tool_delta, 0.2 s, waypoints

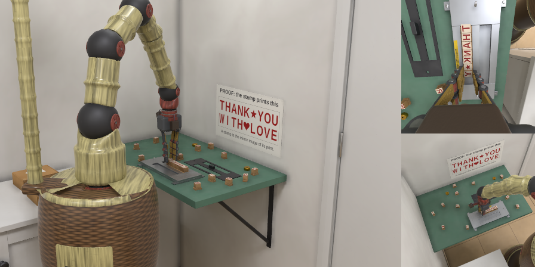R -123 677 1996, 0 100 0, -80 0 -60, 21. Camera 723, 0 28 96, 100 -1 0

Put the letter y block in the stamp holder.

R500500504500500500489
